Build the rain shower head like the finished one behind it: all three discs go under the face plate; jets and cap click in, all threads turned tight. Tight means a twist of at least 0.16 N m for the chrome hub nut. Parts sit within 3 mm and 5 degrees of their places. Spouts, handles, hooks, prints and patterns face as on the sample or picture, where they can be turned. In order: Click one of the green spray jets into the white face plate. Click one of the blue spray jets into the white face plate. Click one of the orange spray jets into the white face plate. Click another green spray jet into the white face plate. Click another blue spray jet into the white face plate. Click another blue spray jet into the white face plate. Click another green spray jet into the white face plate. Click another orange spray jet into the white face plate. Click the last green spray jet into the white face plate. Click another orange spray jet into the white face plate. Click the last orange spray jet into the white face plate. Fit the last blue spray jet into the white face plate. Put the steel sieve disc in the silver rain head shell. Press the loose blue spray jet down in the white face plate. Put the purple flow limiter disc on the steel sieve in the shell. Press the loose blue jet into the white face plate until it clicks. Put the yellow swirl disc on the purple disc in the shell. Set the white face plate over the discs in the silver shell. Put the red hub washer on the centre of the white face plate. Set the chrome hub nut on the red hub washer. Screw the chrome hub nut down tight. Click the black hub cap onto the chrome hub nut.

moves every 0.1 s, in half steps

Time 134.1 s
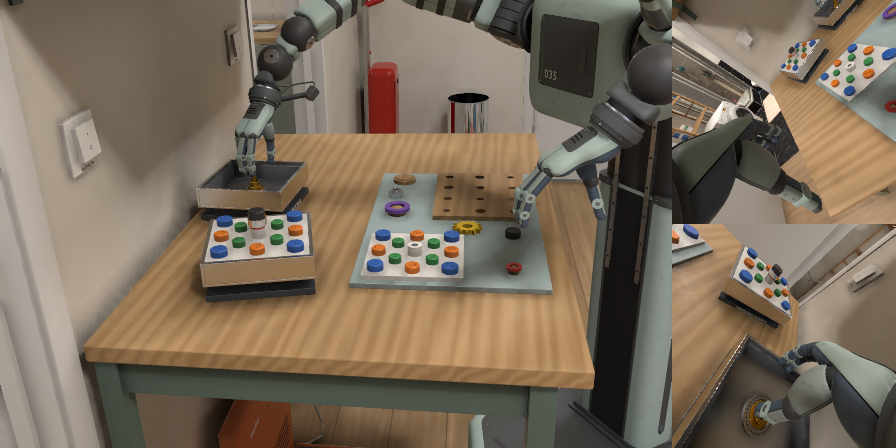C524 R455616585500600500448500414052t513506605i520572606m505571606r492534555e518536644 L564596463500600500600500497081t513510603i518411604m503411605r489410602e589503503

R558486411t500510500i500490500m500495500
R561488408t500503500i500496500m500494500
R561490408t500503500i500496500
R559494409t500499499m500499499
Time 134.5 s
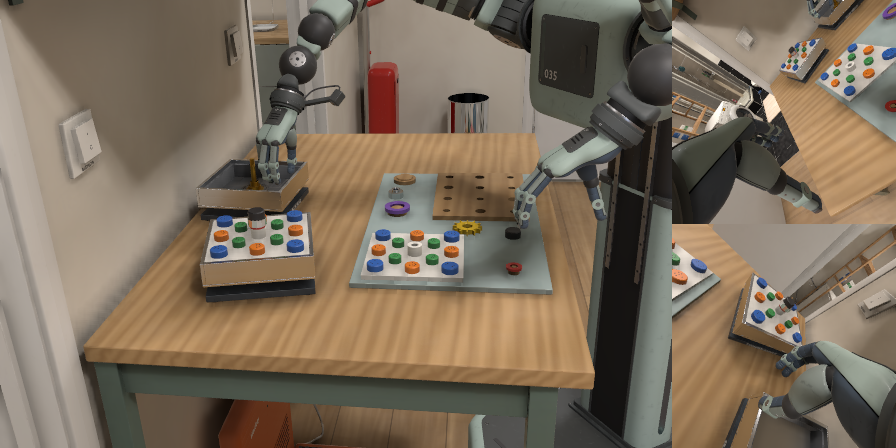C524 R466614567500600500448500414040t513512605i520565606m505564606r492534555e518531636 L564596463500600500600500497081t513510603i518411604m503411605r489410602e589503503

R558496408t500505499i499495499m500498499r500500499
R559498409t500501500i500500499m500499500r499500500e497498438
R559500409t500501500i500500499m500499500r500500501e500502435
R559502409501500501500t500501500i500502500r500500501e503502426
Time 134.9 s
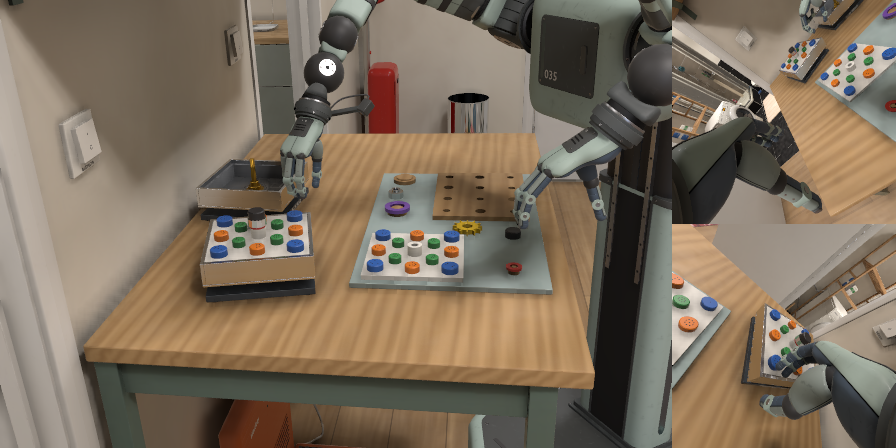C524 R480614544500600500448500414036t513515604i520563605m505563605r491534556e518529622 L564597463500600500600500497081t513510603i518411604m503411605r489410602e589503503

R558504411t500501500
R558508411m500501500
R558514411
R556520412
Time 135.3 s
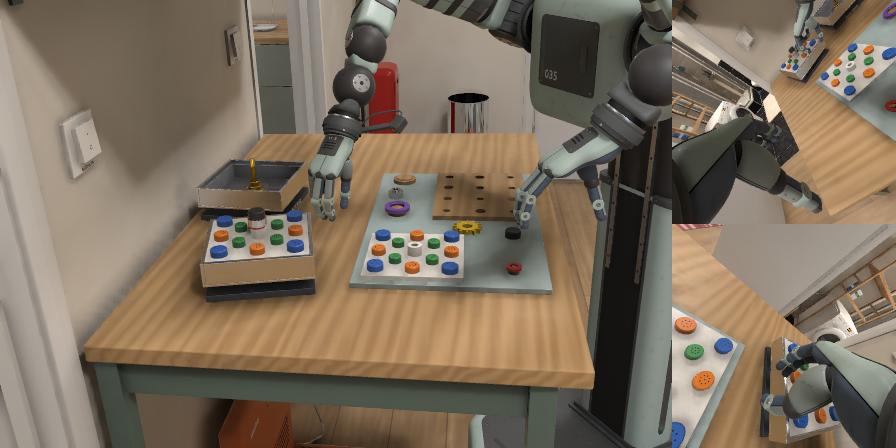C524 R492616524500600501448501414035t513515604i520563605m505564605r492534556e521530605 L564596463500600500600500497081t513510603i518411604m503411605r489410602e589503503

R555526414
R547536428
R538542445
R524544465
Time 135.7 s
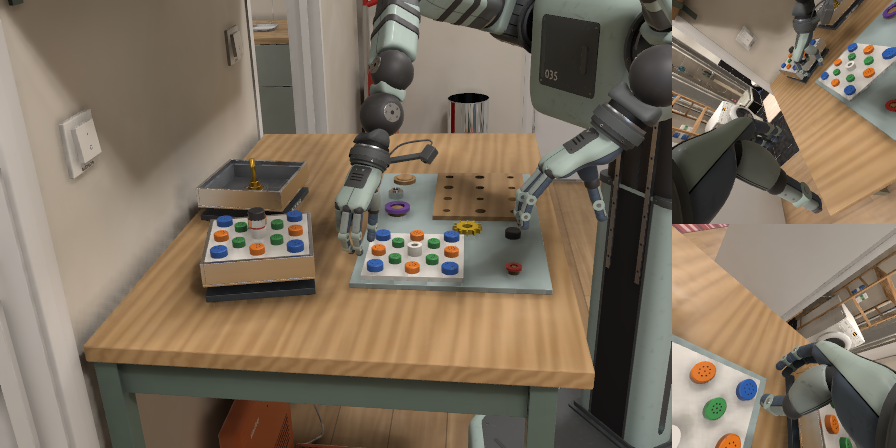C524 R502625509500600501448501414035t513515604i520563605m505564605r492534556e525537589 L564597463500600500600500497081t513510603i518411604m503411605r489410602e589503503

R513542482
R506528494
hold
hold
hold
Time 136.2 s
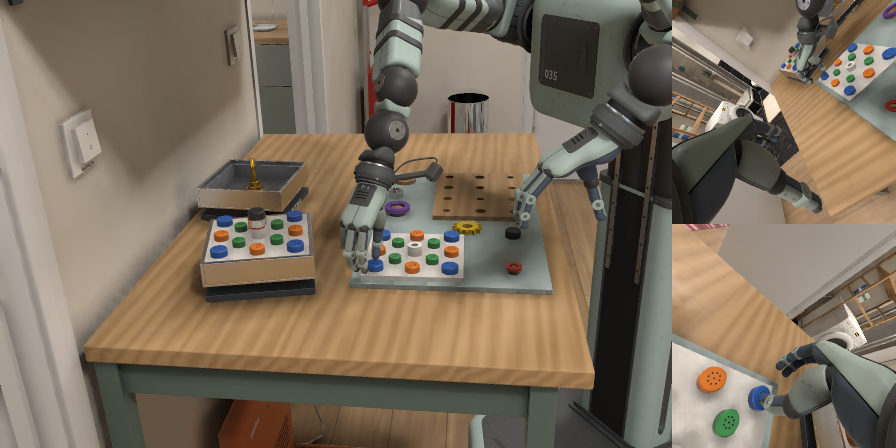C524 R503630507500600501448501414035t513515604i520563605m505564605r492534556e526541585 L564596463500600500600500497081t513510603i518411604m503411605r489410602e589503503

hold
hold
R499498504
hold
R500498506
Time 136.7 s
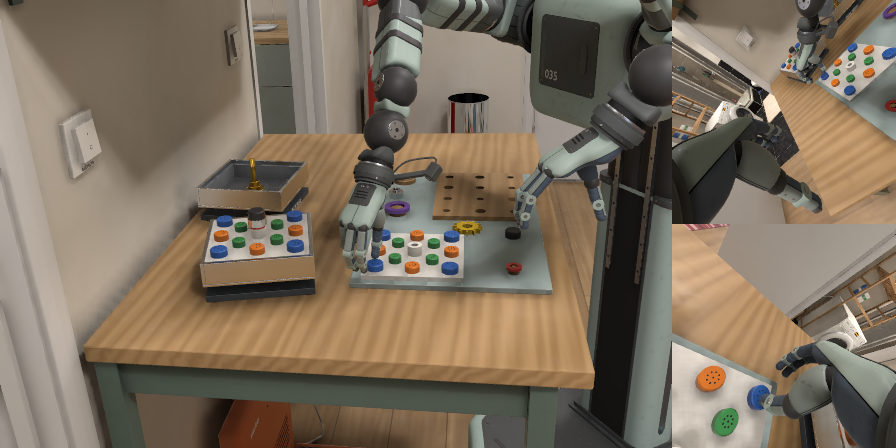C524 R502630507500600501448500414035t513515604i520563605m505564605r492534556e525541586 L564597463500600500600500497081t513510603i518411604m503411605r489410602e589503503

hold
hold
R501504501
R501508501
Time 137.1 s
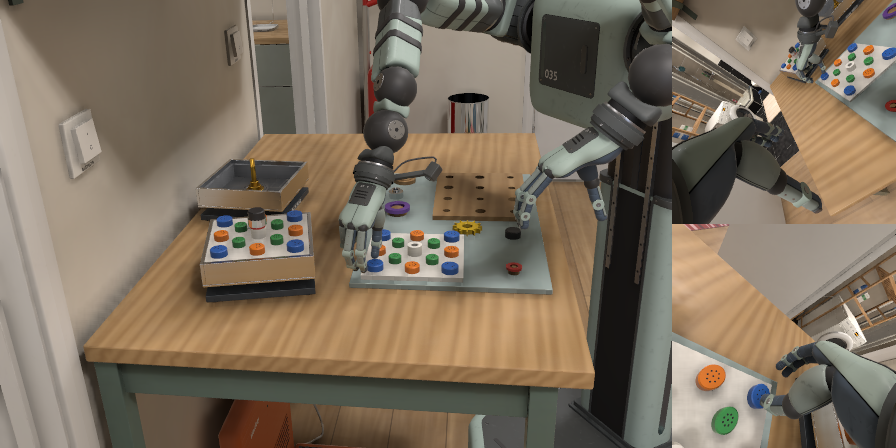C524 R502630507500600501448500415035t513515604i520563605m505564605r492534556e525542586 L564596463500600500600500497081t513510603i518411604m503411605r489410602e589503503

R501516501
R503522503
R503530506e494528497
R501536504
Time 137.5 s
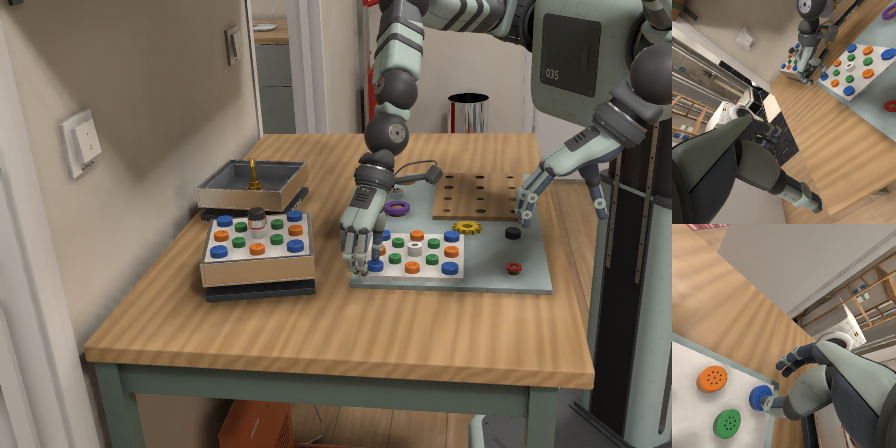C524 R502631507500600500448500415037t512514604i520563605m505564605r492534556e525543585 L565596463499600500600501497081t513510603i518411604m503411605r489410602e589503503

R500538506
Rt501503501
Rt501504501
Rt501505501
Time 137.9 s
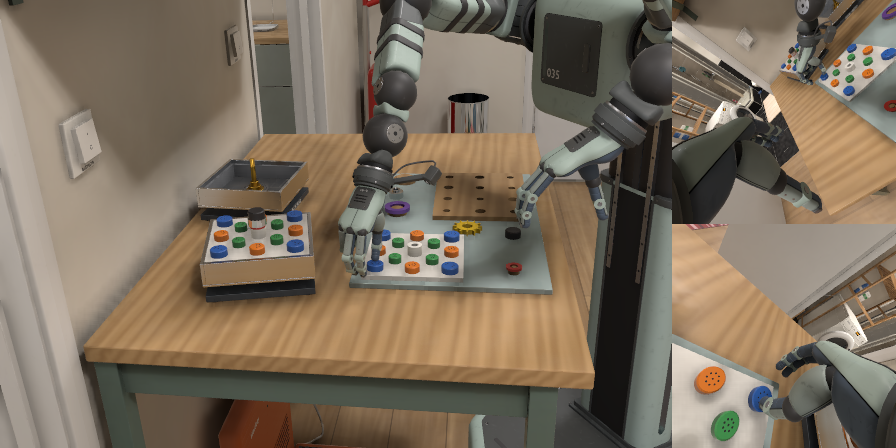C524 R502631506500600501448501415039t512512604i520563605m505564605r492534556e525544585 L565596463499600500600501497081t513510603i518411604m503411605r489410602e588504502

R506534508
R504516507t500506501
R504498510t501506501
R506488523
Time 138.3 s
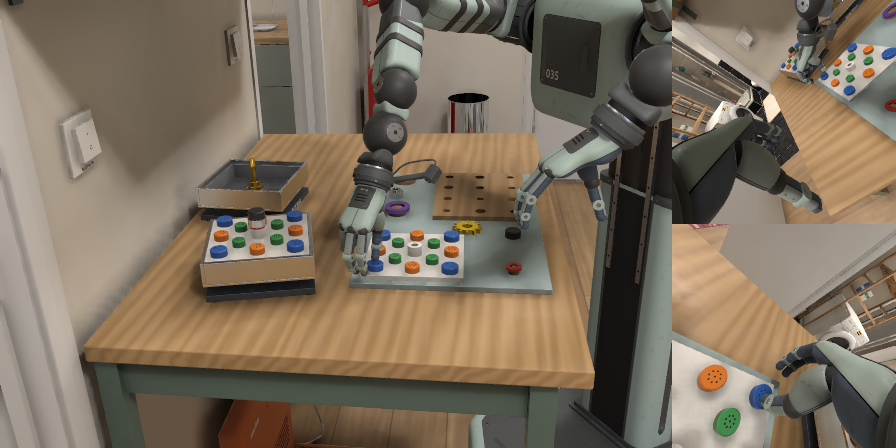C524 R502631507501600502448502415034t513517605i520563605m505564605r492534556e525543585 L564597463500600500600500497081t513510603i518411604m503411605r489410602e588504503

R511482540t500501500i500502500m500502500
R517478559t499493500i500505500m500505500
R521480575t499488500i500509500m500508500
R523486585t500488499i500509500m500508500
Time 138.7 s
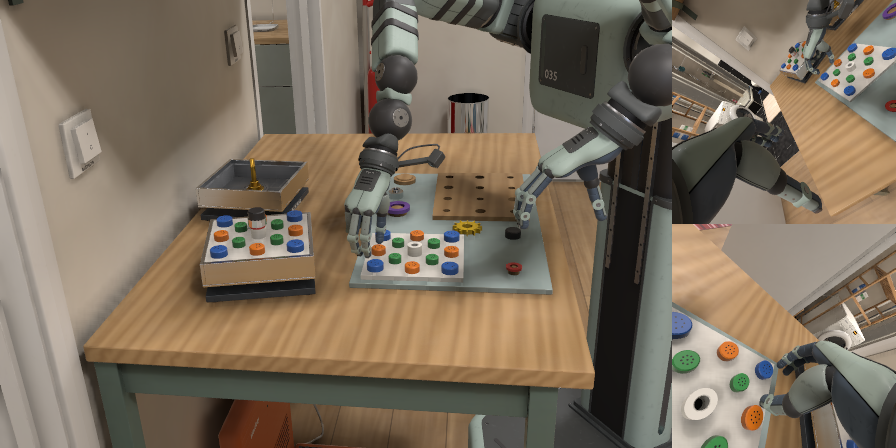C524 R505627519500600501448500415043t513513605i520568605m505568605r492534556e522535595 L564596463500600500600500497081t513510603i518411604m503411605r489410602e589503503

R521492589
R521496592t500496500e483482576
R524496595t500498500
R524496595
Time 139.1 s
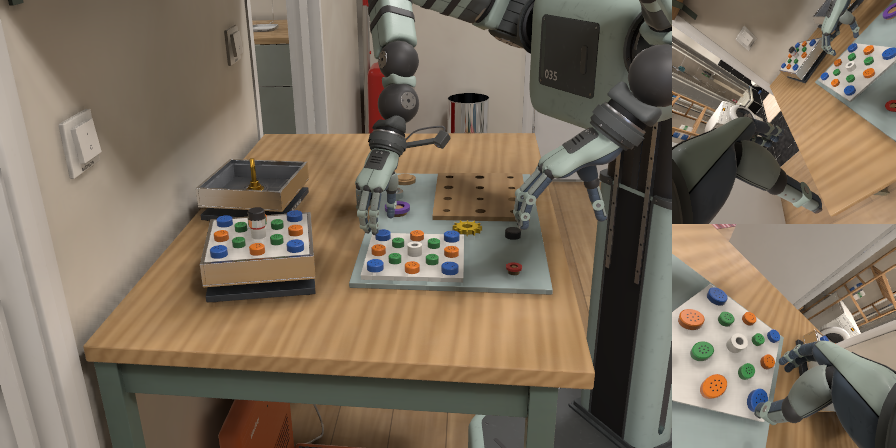C524 R510626538500600500448500415057t513505604i520574605m505574605r492534556e519530612 L564597463500600500600500497081t513510603i518411604m503411605r489410602e589503503

R524496592
R524498592
R523500590500500500500
R521502583
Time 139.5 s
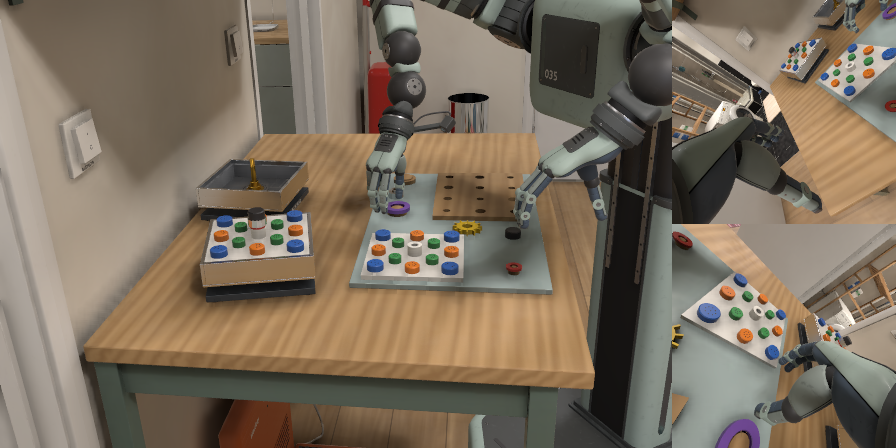C524 R515626558500600500448500415057t513504604i520574605m505574605r492534556e519528629 L564596463500600500600500497081t513510603i518411604m503411605r489410602e589503503

R519504572
R516506558
R513508544
R509510525
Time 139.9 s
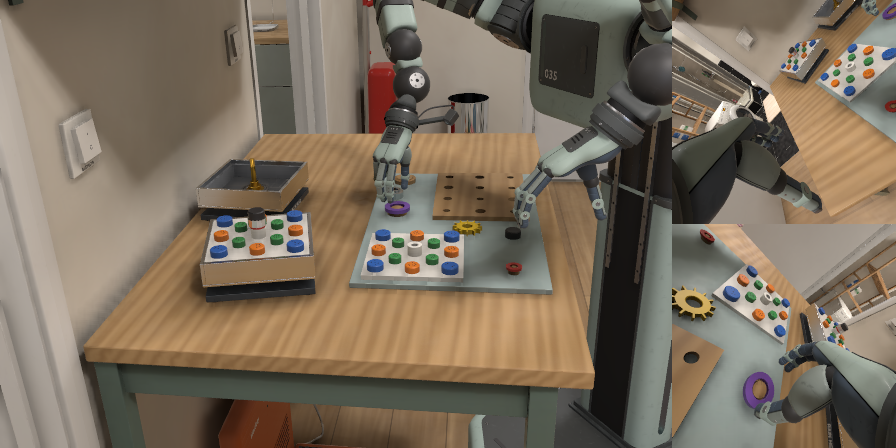C524 R518627570500600500448500415057t513504604i520574605m505574605r492534556e520530643 L564596463500600500600500497081t513510603i518411604m503411605r489410602e589503503

R503508508
hold
hold
hold
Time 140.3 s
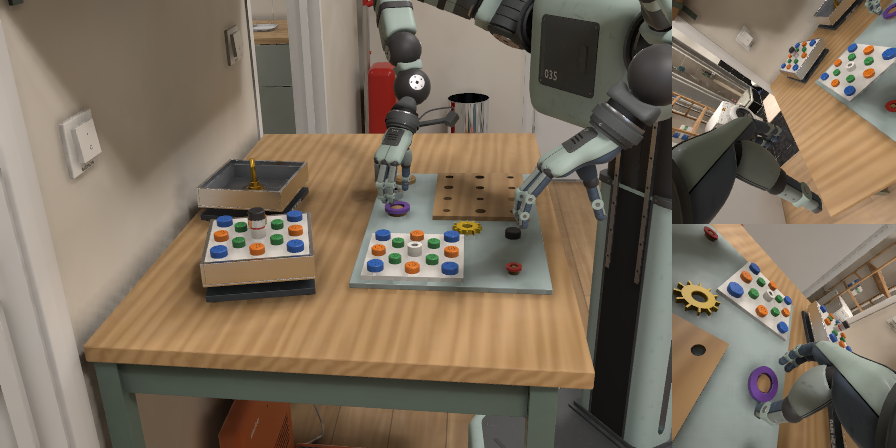C524 R519628572500600500448500415057t513504604i520574605m505574605r492534556e520531644 L564596463500600500600500497081t513510603i518411604m503411605r489410602e589503503

hold
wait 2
R503500500
hold
hold
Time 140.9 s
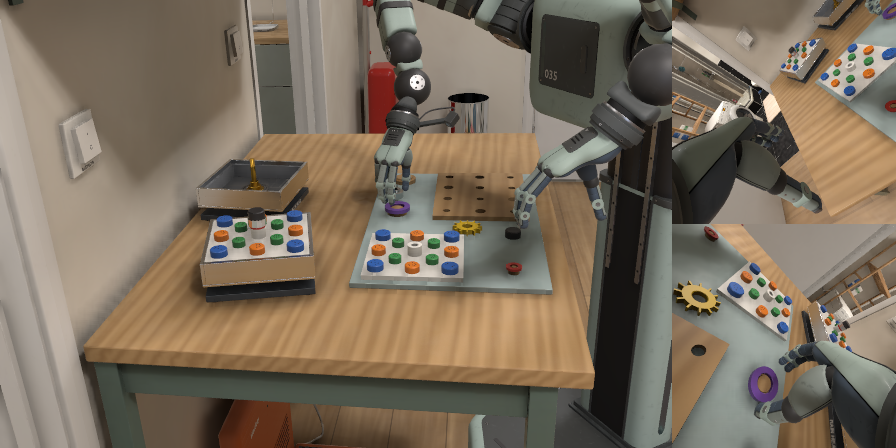C524 R519628572500600500448500415057t513504604i520574605m505574605r492534556e520531644 L564596463500600500600500497081t513510603i518411604m503411605r489410602e589503503

hold
R503512497
R503524494
R501526496
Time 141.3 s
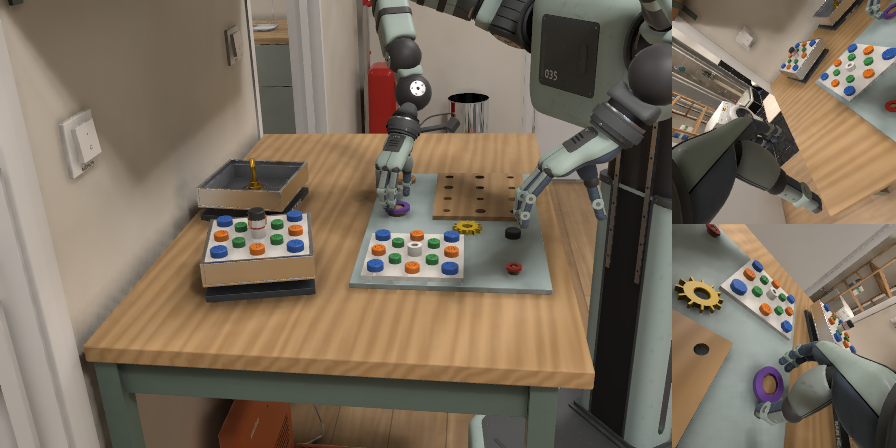C524 R519631572500600500448500415057t513504604i520574605m505574605r492534556e519533642 L564596463500600500600500497081t513510603i518411604m503411605r489410602e589503503

R501520499t500502500i500497500m500498500
R501512501t500506500i500494500m500495500
R501506501t500509500i500494500m500492500
Rt500505500i500494500m500495500
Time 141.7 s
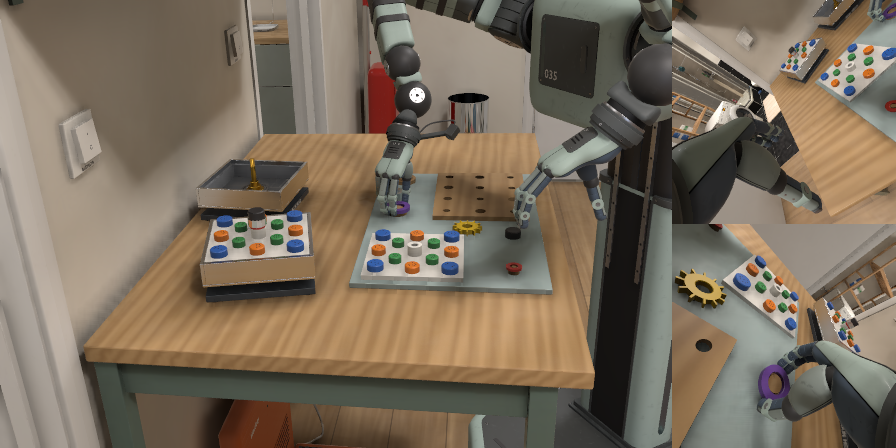C524 R519634571500600500448500414047t513509604i520569605m505569605r492534556e518535641 L564596463500600500600500497081t513510603i518411604m503411605r489410602e589503503

Rt500505500i500495500m500495500
Rt500499500i500498500m501500500
R501500501t500505500m500498500r500500499
Rt500511499i500497500m500496499r500500497
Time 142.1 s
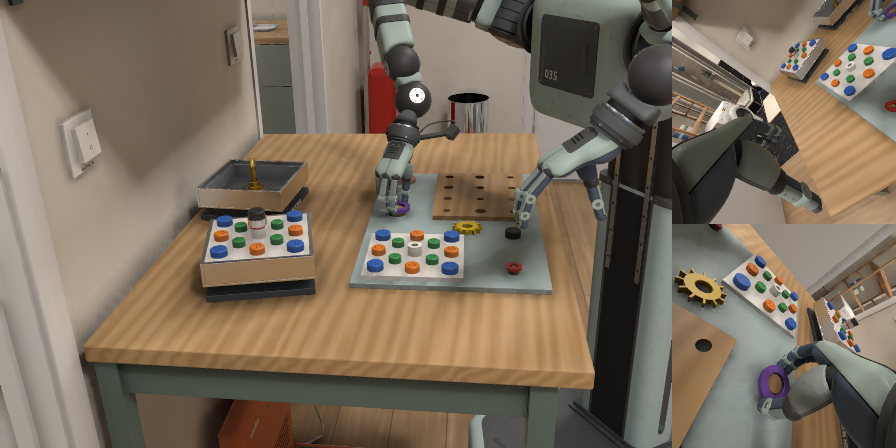C524 R519634571500600500448500415044t513510605i520566605m505567605r492534556e518536641 L564596463500600500600500497081t513510603i518411604m503411605r489410602e589503503

R501498501t501514498i500495499m500494498
R501488501r500500497e503498508
R497478503t501513498i499493499m500492498r500500498e507490513
R482468507m500492499r500500498
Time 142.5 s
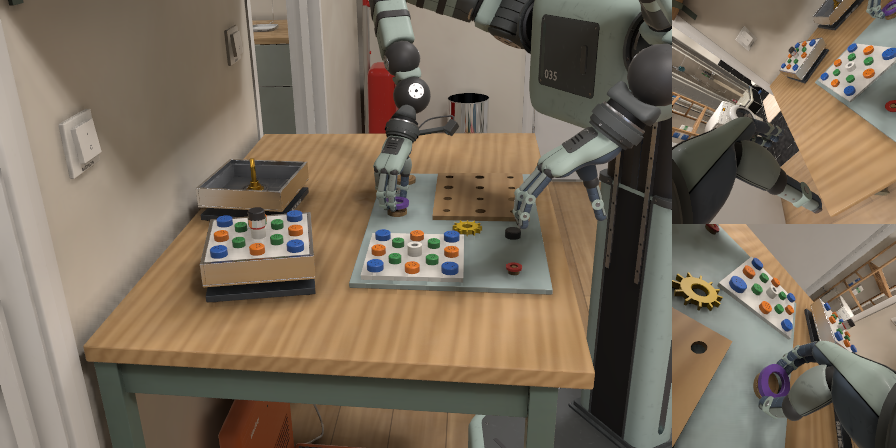C524 R518631572500600500448500415041t513512604i520566605m505566605r492534552e518535643 L564596463500600500600500497081t513510603i518411604m503411605r489410602e589503503

R462464513r500500498
R439462521r500500498
R422462527
R412462531r500501498
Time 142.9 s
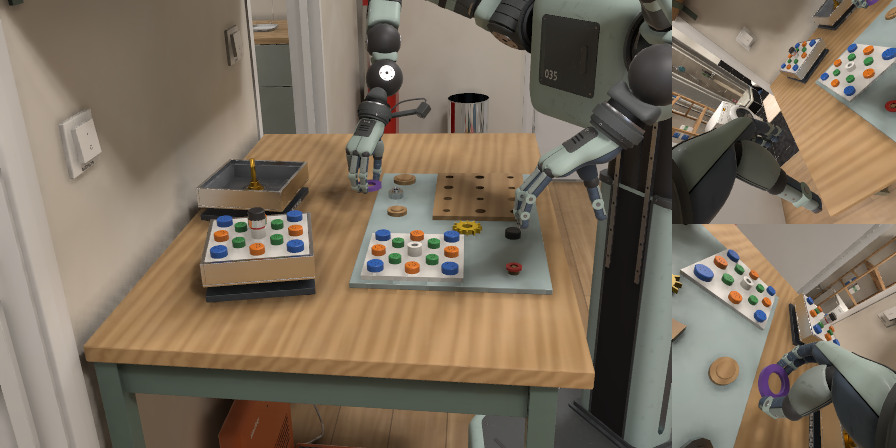C524 R506624575500600500448500415041t513512604i520566605m505566605r492534550e523530651 L564596463500600500600500497081t513510603i518411604m503411605r489410602e589503503

R405464533
R404466531
R404470531r500501499
R404472531
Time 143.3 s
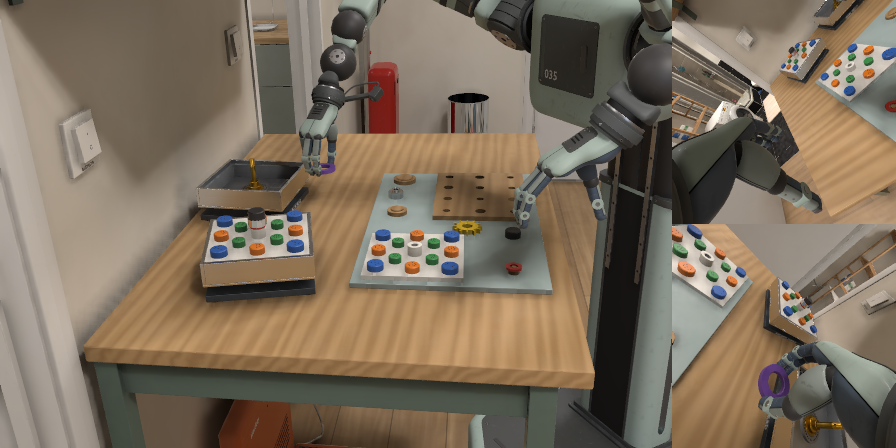C524 R482616583500600500448500414041t513512604i520566605m505566605r492535548e525530655 L564596463500600500600500497081t513510603i518411604m503411605r489410602e589503503

R404472531
R404474534
R408476533
R417482527
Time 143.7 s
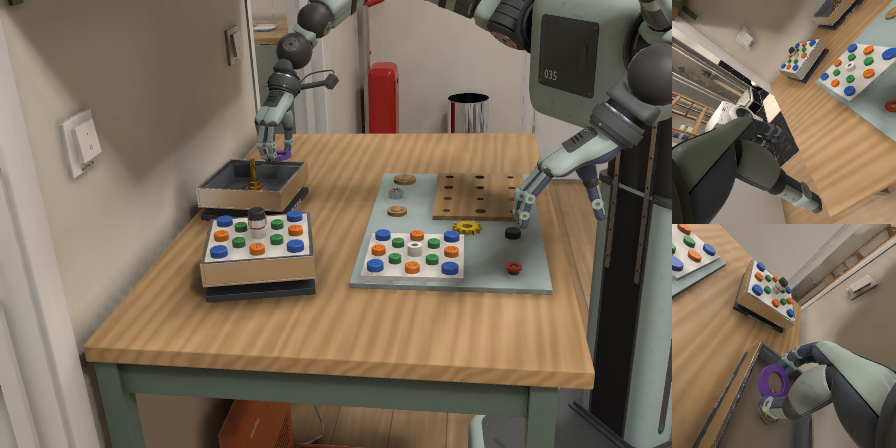C524 R461611591500600500448500414041t513512604i520566605m505566605r492536548e523531652 L564596463500600500600500497081t513510603i518411604m503411605r489410602e589503503

R429486523
R446490517
R460496514
R479504507
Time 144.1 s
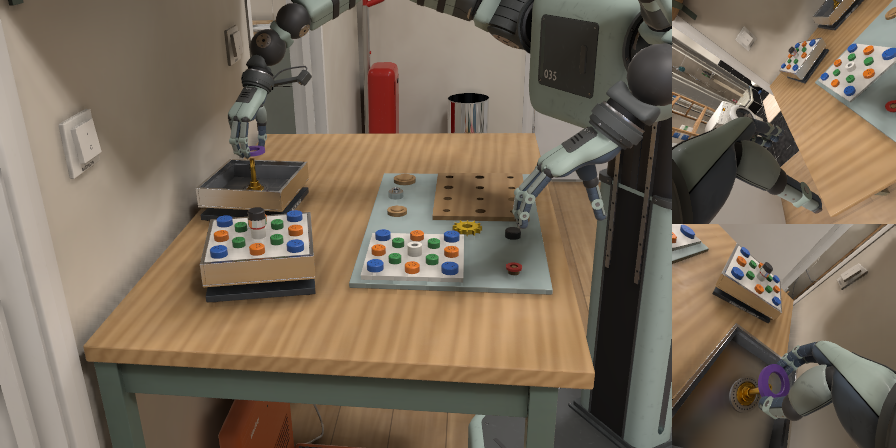C524 R450610594500600500448500414041t513512604i520566605m505566605r492536548e520534646 L564596463500600500600500497081t513510603i518411604m503411605r489410602e589503503

R494510503
R503508500
R503504500
hold
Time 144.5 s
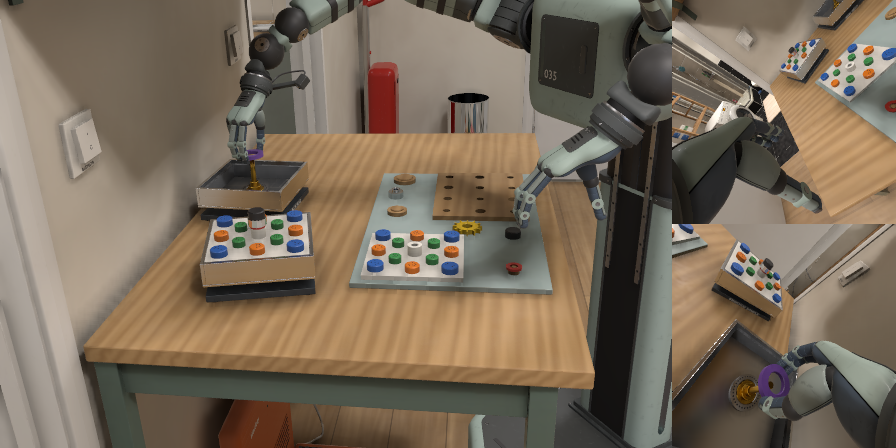C524 R449612594500600500448500414041t513512604i520566605m505566605r492536548e519535646 L564596463500600500600500497081t513510603i518411604m503411605r489410602e589503503

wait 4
R506498500
hold
hold
hold
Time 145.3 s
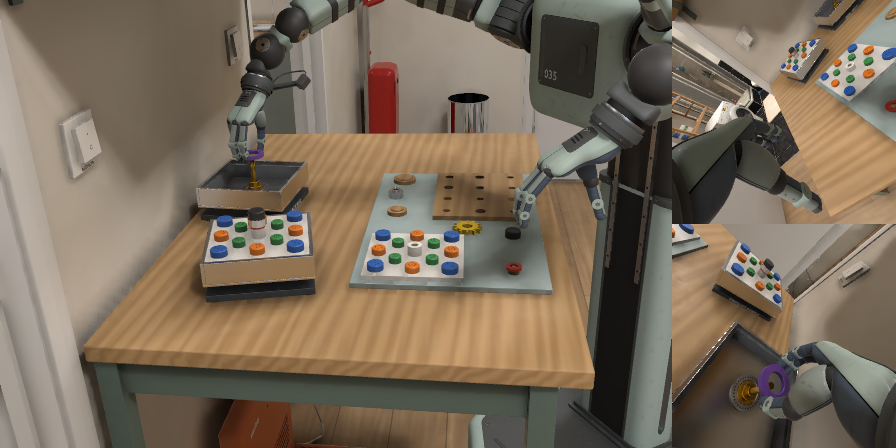C524 R449612594500600500448500414041t513512604i520566605m505566605r492536548e519535646 L564596463500600500600500497081t513510603i518411604m503411605r489410602e589503503

R501510501
R501524501
R501538501
R503546500
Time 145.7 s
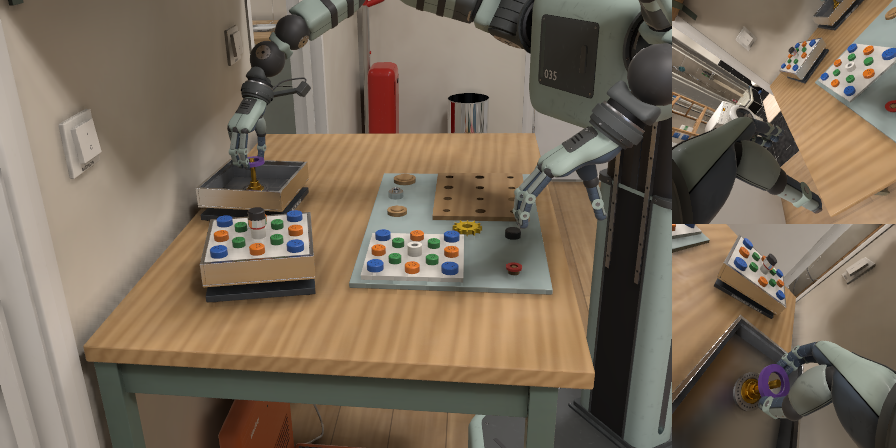C524 R449617594500600500448500414041t513512604i520566605m505566605r492536548e518538645 L564596463500600500600500497081t513510603i518411604m503411605r489410602e589503503

R503548500
R503542500
R503530500e492528497
R503518500t502513498m499493498r500501499
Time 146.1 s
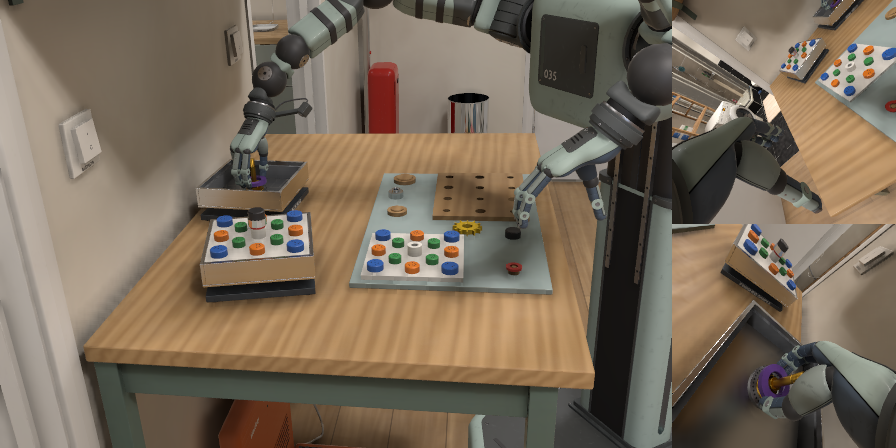C524 R449626594500600500448500414041t513512604i520566605m505566605r492536548e516543645 L564596463500600500600500497081t513510603i518411604m503411605r489410602e589503503

R504512501
R503508500t501510499i500495500m500495499
Rt500504500i500498500m501499500r500499500
Rt499500500i500501500m501501501r500499501
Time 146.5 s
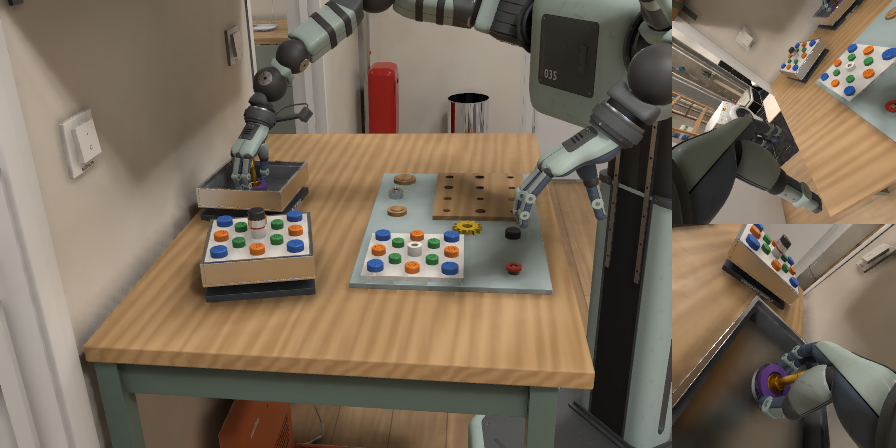C524 R449628594499600500448500415042t514511605i520566605m505566605r492536547e516545645 L564596463500600500600500497081t513510603i518411604m503411605r489410602e589503503

R503500500t499500500
Rt499500500i500501500m500502500
Rt500499500i500501500m500502500
Rt500498500i500503500m500504500
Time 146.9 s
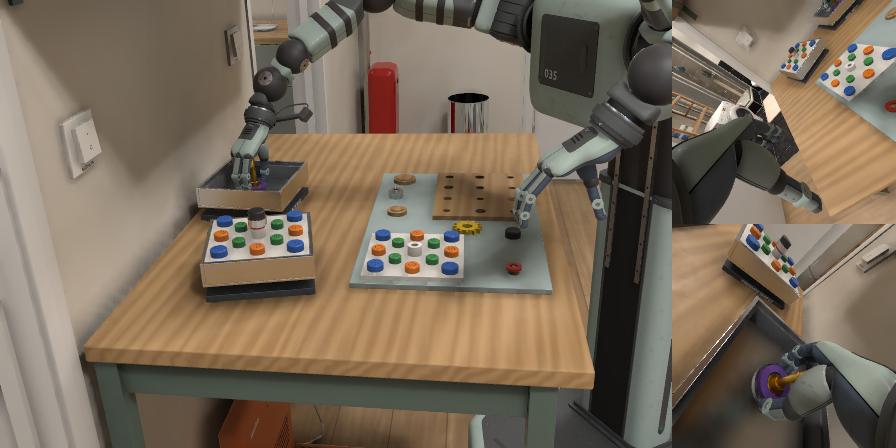C524 R449628594499600500448500415045t513510605i520567605m505567605r492536548e516545645 L564596463500600500600500497081t513510603i518411604m503411605r489410602e589503503

Rt500496500i500504500m500506501
Rm500506500r500500501
Rt500498500m500502500r500499504
Ri500501500r500499505
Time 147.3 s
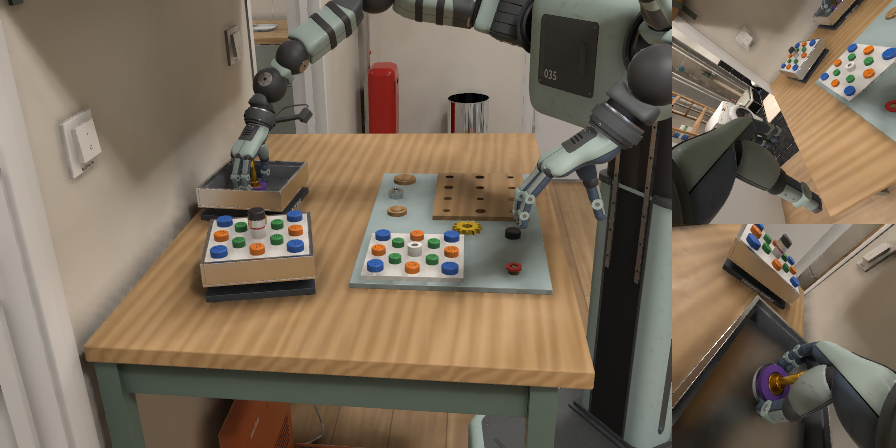C524 R449629594500600500448500415053t512506605i520571605m505573605r492535549e516545645 L564596463500600500600500497081t513510603i518411604m503411605r489410602e589503503

Rr500499505
Rr500499504
hold
hold
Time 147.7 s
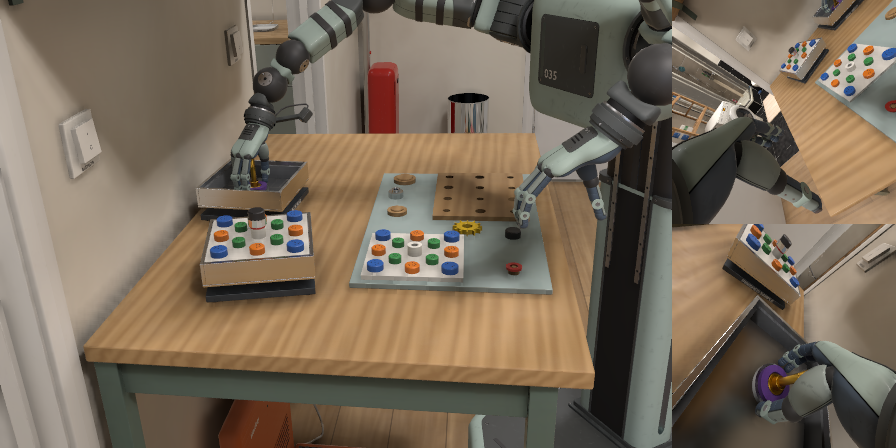C524 R449629594500600500448500415053t513506605i520572605m505573605r492534554e516545645 L564596463500600500600500497081t513510603i518411604m503411605r489410602e589503503

R503476500
R503454500
R506446500
R510448493t500502500i500498500m500498500
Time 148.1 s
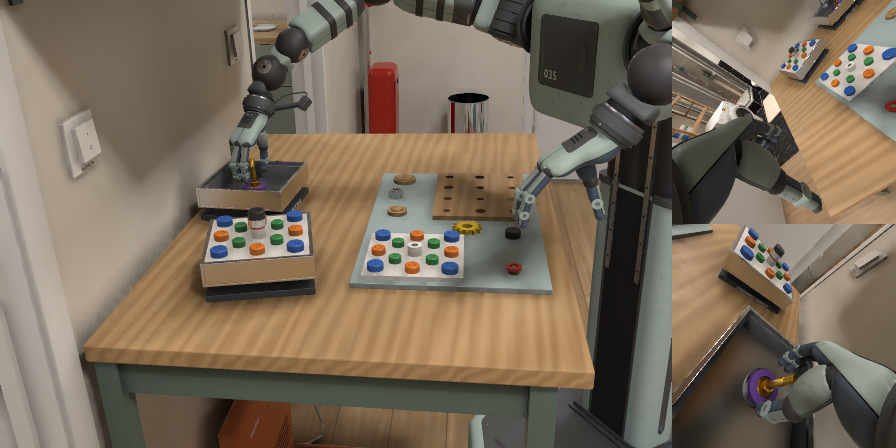C524 R449623594499600500448500415053t513506605i520572605m505573605r492534555e517540646 L564596463500600500600500497081t513510603i518411604m503411605r489410602e589503503

R523456466t500505500i500494500m500495500
R539470438m500495500
R549480419t500504500i500495500m500495500
R556486409t500504500i500496500m500495500
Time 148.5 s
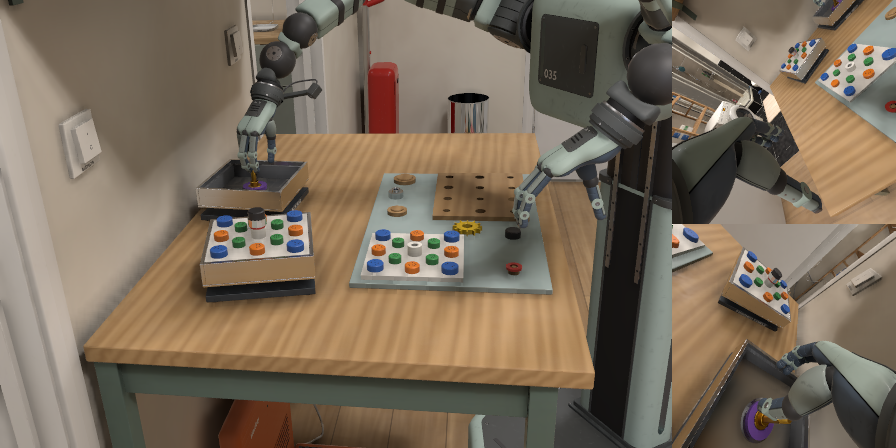C524 R456614583500600500448500415043t513511605i520566605m505567605r492534555e519534643 L564596463500600500600500497081t513510603i518411604m503411605r489410602e589503503

R561492408t500504500
R559496409t500501500i500500501m500499500e494494458
R558500408t500505499i500497500m500497499
R558502411t500501500i500499500m500499500
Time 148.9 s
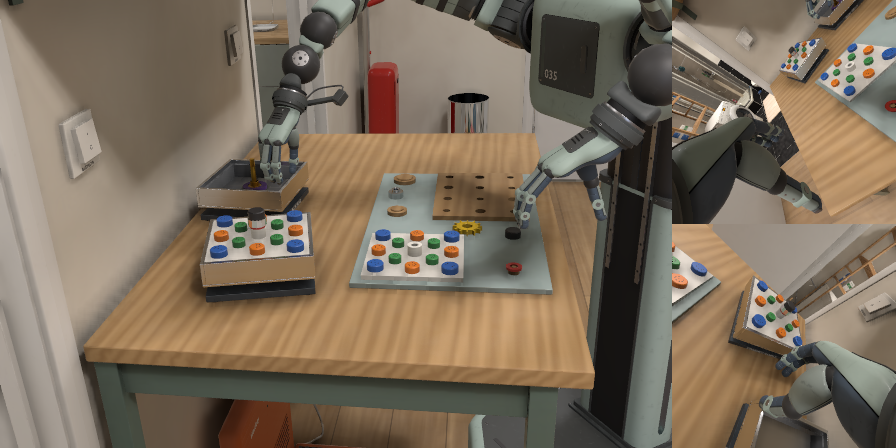C524 R467613565500600500448500415038t513513605i520564606m505564605r492534555e518531634 L564596463500600500600500497081t513510603i518411604m503411605r489410602e589503503

R559504409t500501500
R558506408i500501500
R558508411
R558510408
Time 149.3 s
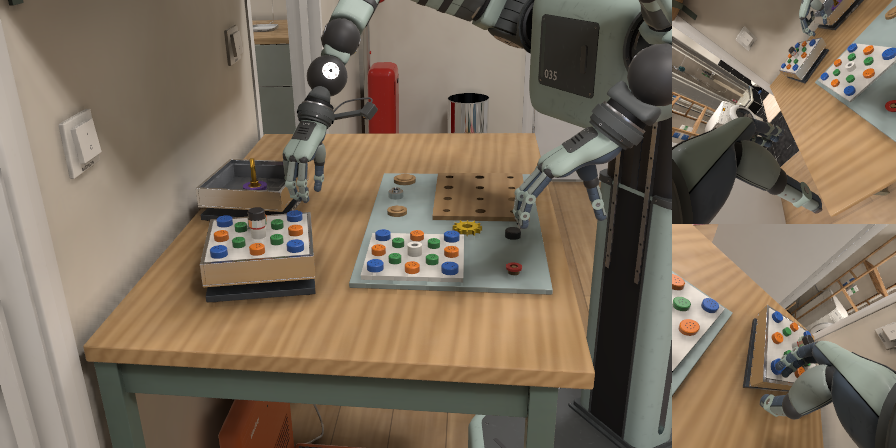C524 R480615544500600500448500415035t513515604i520563605m505563605r492534555e518530619 L564596463500600500600500497081t513510603i518411604m503411605r489410602e589503503

R556512412
R556516412e508522424
R556520412
R554526415
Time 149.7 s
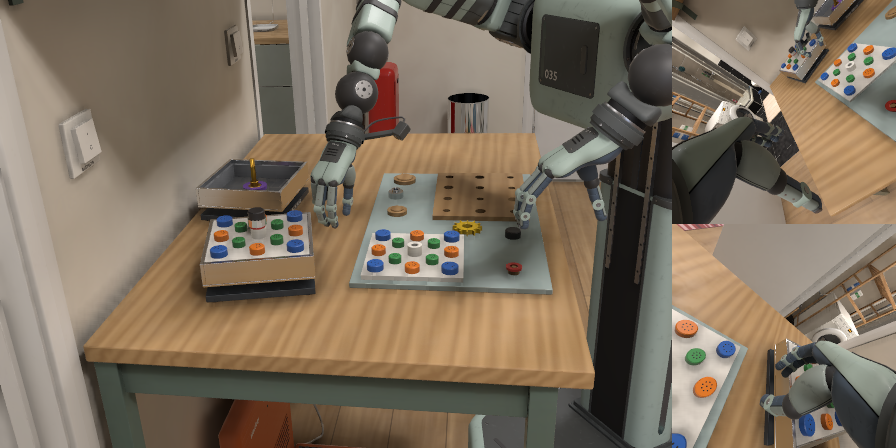C524 R492618524500600500448500415036t513515604i520563605m505563605r492534555e520533602 L564597463500600500600500497081t513510603i518411604m503411605r489410602e589503503

R548530426
R542534438
R528538458
R517538475
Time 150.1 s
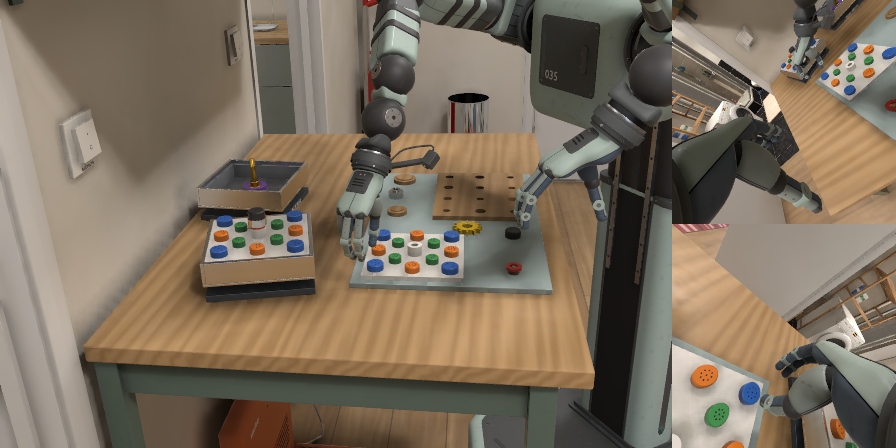C524 R502627508500600501448500415036t513515604i520563605m505563605r492534555e525540587 L564597463500600500600500497081t513510603i518411604m503411605r489410602e589503503

R508522492
R503506500
hold
hold
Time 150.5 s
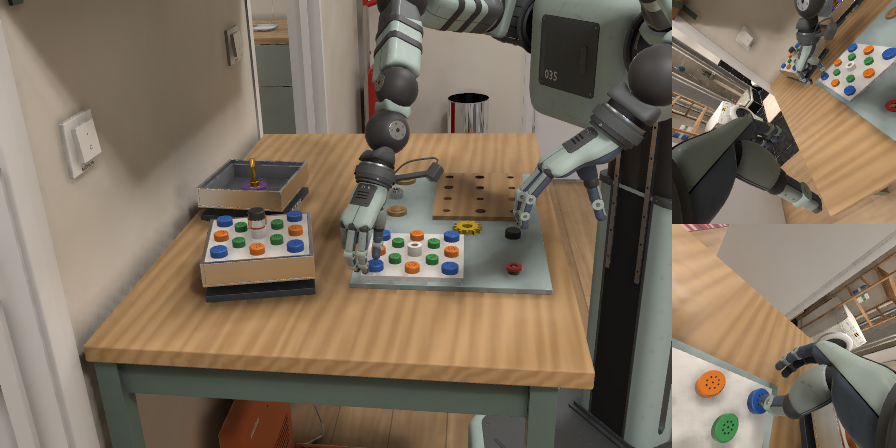C524 R503630506500600500448500415036t513515604i520563605m505563605r492534555e525542585 L564596463500600500600500497081t513510603i518411604m503411605r489410602e589503503

hold
hold
hold
R499498504
hold
